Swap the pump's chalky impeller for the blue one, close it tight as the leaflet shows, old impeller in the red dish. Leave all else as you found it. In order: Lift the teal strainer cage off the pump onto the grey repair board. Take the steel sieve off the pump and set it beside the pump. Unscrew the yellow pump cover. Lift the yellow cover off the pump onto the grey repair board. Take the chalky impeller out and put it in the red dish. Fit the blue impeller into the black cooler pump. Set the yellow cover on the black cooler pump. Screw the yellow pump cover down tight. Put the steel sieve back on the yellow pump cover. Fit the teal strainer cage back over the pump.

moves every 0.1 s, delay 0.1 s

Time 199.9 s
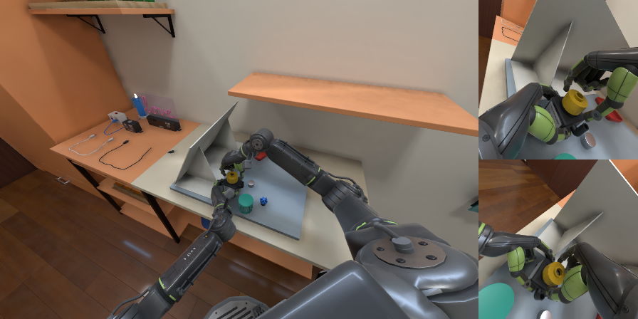C542 R493624364500600501409500542037t516511624i515582625m507544573r490539564l479539558e575597317 L491637359550542576583500445060t515489624i524413625m506414626r490457556l478458551e442622249 E475542

R500499498500556500500l500500501
R499499498500556500500r500501501
R499498498500556500500r500501501
R500499498500549499500
R500499498500538499500
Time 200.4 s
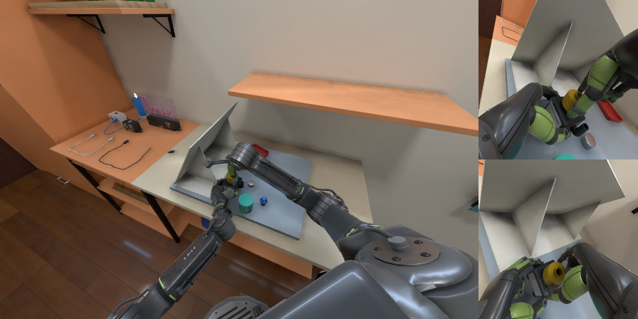C542 R493623364498600501489499599037t515511624i515582625m507544574r490540566l479539559e564606314 L491637359550542576584500445060t515489624i524413625m506414626r490457556l478458551e442622249 E475542

R500499498499522499500
R500499498499508499500
hold
R500499498500500499500
hold
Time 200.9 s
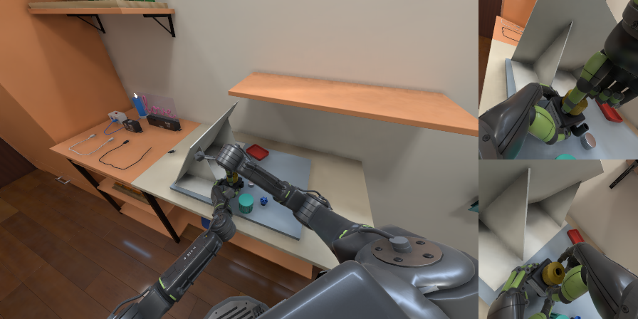C542 R494623364499600500516500599037t515511624i515582625m507544574r490540566l479539559e555608314 L491637359550542576584500445060t515489624i524413625m506414626r490457556l478458551e442622249 E475542

R499499499t500503500i500496500
Rt500512500i500488500
R499499499500499500500i500488500
R500499499500498500500t500510500i500495500
R500499499500498500500t501504499i501494499
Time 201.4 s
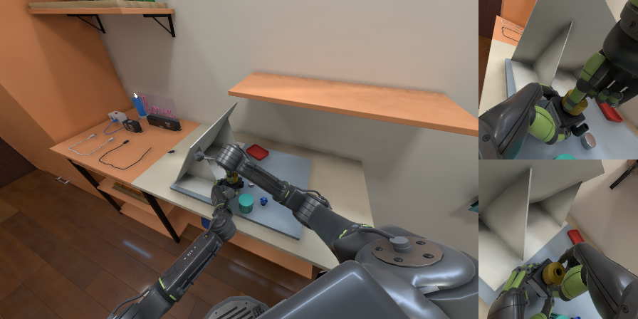C542 R493623364499600500515500599027t515518625i514575626m507544574r490540566l479539559e555608314 L491637359550542576584500445060t515489624i524413625m506414626r490457556l478458551e442622249 E475542

R500499499500497500500t501512498i502485497m500500497r500500497l500500498
R500499499500495500500t501521495i503477494l501500497
R499499499500486500500m500500497r500500497
R499499499500475500500t501524494i503476494m500500497r500500497l501501497
R499499499500462500500m500500497r500500497
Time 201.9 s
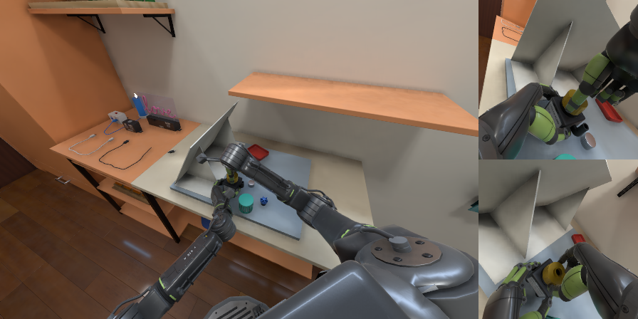C542 R494624364500600500499500600025t515519624i515573625m507544570r490540563l479539557e558608314 L491637359550542576584500445060t515489624i524413625m506414626r490457556l478458551e442622249 E475542

R499499499500451500500m500500497r500500497l500500498
R499499499500445500500m500500497r500500497l500500498
R499499499500443501500
R498499499500444501500m500500497r500501498l500501498
R498499499500446501500
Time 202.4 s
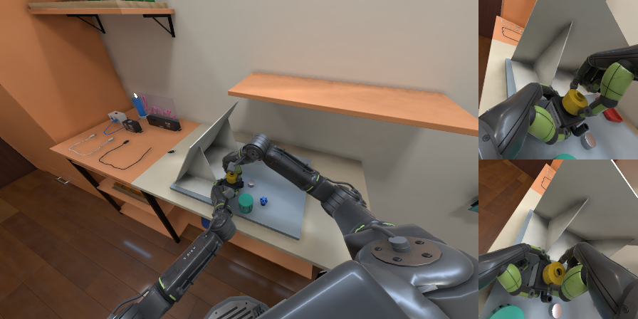C542 R493623364500600500418500557025t515519624i514574625m507544566r490540559l479540553e574600315 L491637359550542576584500445060t515489624i524413625m506414626r490457556l478458551e442622249 E475542

R498499499500446500500
R498499499500444500500m500501498r499501499l500501499
R498499498500443500500
R498499498500443500500
R498498497500450500500t500523494r500501499
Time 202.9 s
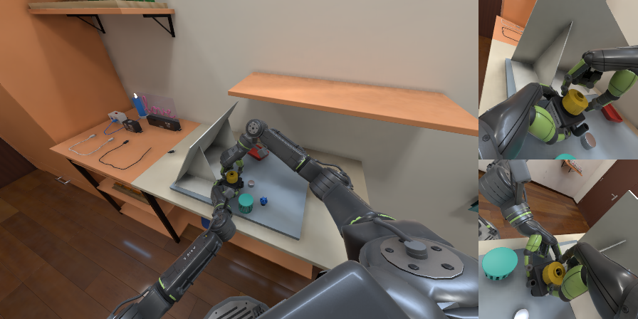C542 R492623364500600501409500459025t516519624i515573625m507545563r490541557l478542551e566592324 L491637359550542576584500445060t515489624i524413625m506414626r490457556l478458551e442622249 E475542

R499498497500460500500
R499498497500476500500
R500498498500490499500
hold
hold
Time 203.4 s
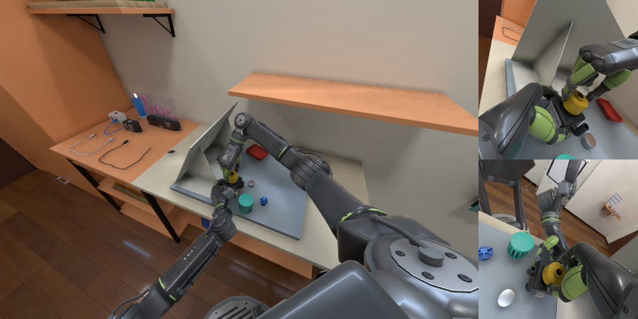C542 R492623364499600500439500420026t515518624i515573625m507545562r490542556l478542551e552585329 L491637359550542576584500445060t515489624i524413625m506414626r490457556l478458551e442622249 E475542

R499499498500501500500t501522495i503479494r500501499
R499499498500502500500t500510498i501490498
R500499499500504500500t500499500i500501500r500499500
R500498499500508500500t500498500i500503500r500499500
R500498499501517500500t500496500i500504500
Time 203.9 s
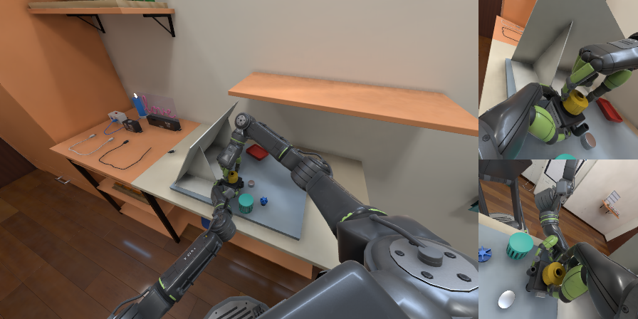C542 R492623364499600500436500423028t514517624i515574625m507545562r490542556l478542551e552585329 L491637359550542576584500445060t515489624i524413625m506414626r490457556l478458551e442622249 E475542

R500499499501528500500t501493500i500509500m500499504r500500503l500499501
R501500499500541500500t500495500i500507500m500499506r500499504l500499503
R501499499500551500500t500498500i500504500m500500506r500499507l500499503
R501499499500554500500m499500506l501499506
R500499498500554500500m499500505r500500504
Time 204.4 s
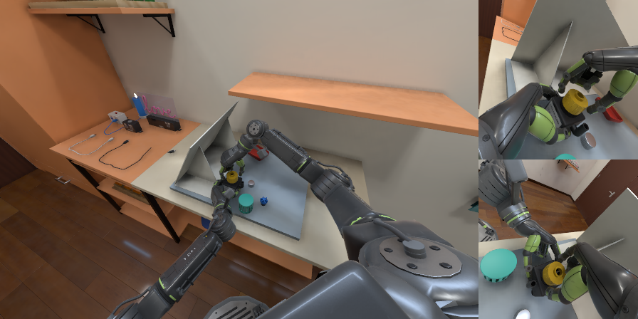C542 R493623364500600501401500483038t515511624i515583625m507544569r490541562l478540554e567592323 L491637359550542576584500445060t515489624i524413625m506414626r490457556l478458551e442622249 E475542

R500499498500554500500m500499504l501499504e518515482
R500498498500554501500r500500502
R500498498500555501500e494519488
R500499498500556500500m500500501
R500499498500557500500
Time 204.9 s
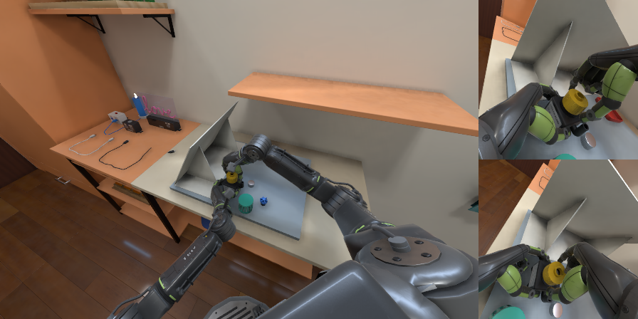C542 R493623364500600500434499575037t515511624i515583625m506543574r490541565l479539559e575601315 L491637359550542576584500445060t515489624i524413625m506414626r490457556l478458551e442622249 E475542

R500499498500556500500
R500499498500548499500
R499499498500538499500
R499499498500523499500
R500499498
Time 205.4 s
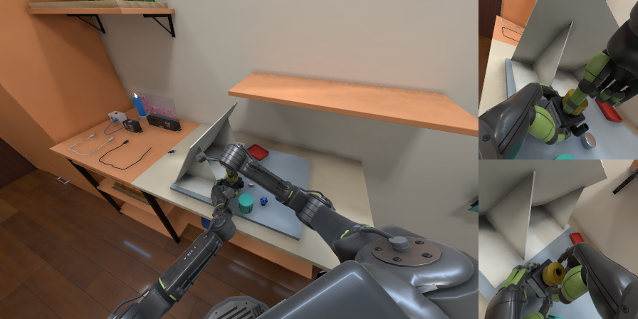C542 R493623364498600501513499599037t515511624i515583625m506543574r490541566l479539559e557608313 L491637359550542576584500445060t515489624i524413625m506414626r490457556l478458551e442622249 E475542

R501499498499501499500
hold
Rt500504500i500496500
Rt500512500i500488500
R499499499500499500500i500488500
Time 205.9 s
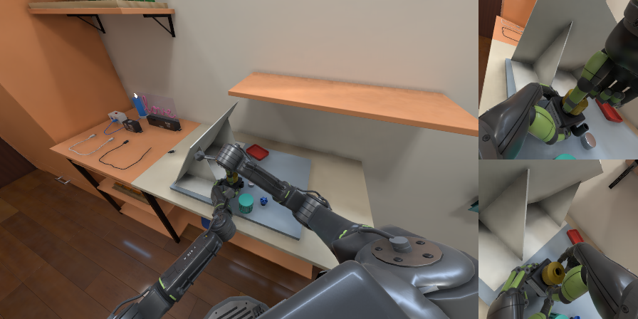C542 R494623364499600500516500599034t515513624i515580625m506543574r490541566l479539559e554609313 L491637359550542576584500445060t515489624i524413625m506414626r490457556l478458551e442622249 E475542

R500499499500498500500t500506500i500496500
R500499498500498500500t501504499i501494499m500500499
R500499498500497500500t501513498i502485497m500500497r500500497l500500498
R500499499500495500500t501520495i503477494
R499499499500486500500m500500497r500500497l501500497
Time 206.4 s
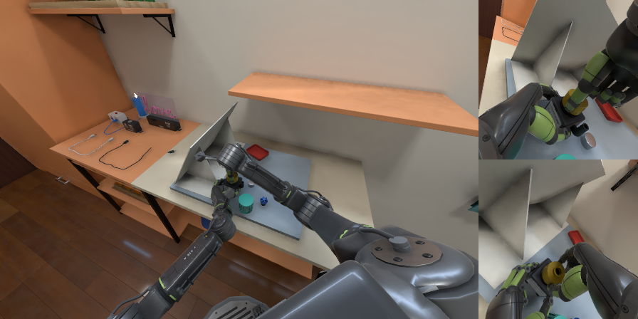C542 R494623364499600500512500599025t515519624i515574625m506543572r490541564l479539558e555609313 L491637359550542576584500445060t515489624i524413625m506414626r490457556l478458551e442622249 E475542

R499499499500475500500t501523495i503476494m500500497r500500497
R499499499500462500500m500500497l501501498
R499499499500450500500m500500497r500500497l500500498e540484502 Li499525496m499525494
R498499499500445500500m500500497l500500498
R498499499500444501500m500500497r500501497l500500498
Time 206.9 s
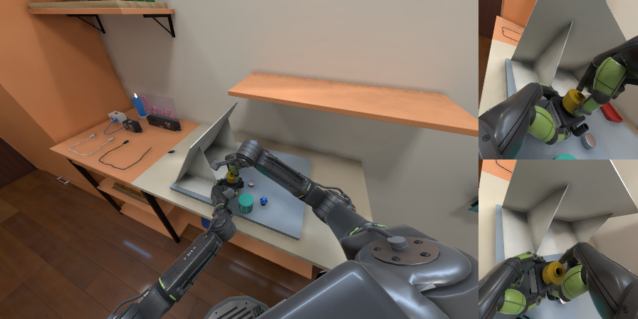C542 R493623364500600500448500586024t515520624i514574625m506543568r490540560l479539555e569605314 L491637359550542576584500445060t515489624i524413625m506414626r490457556l478458551e442622249 E475542

R498499499500444501500
R498499499500445501500m500500497r499501498l500501498
R498499498500445500500
R498499498500444500500
R498499498500443501500m500502499r500501499l500501499
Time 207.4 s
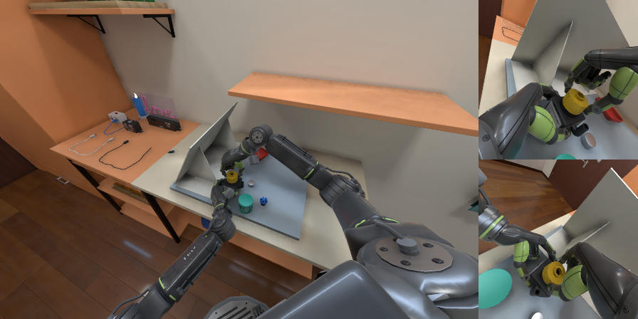C542 R493623364501600500400501500024t515520624i514574625m506544563r490541557l479540552e573595320 L491637359550542576584500445060t515489624i524413625m506414626r490457556l478458551e442622249 E475542

R498499497500443501500
R498497497500451500500
R499495497500461500500
R500493498501476500500
R500492498501491500500
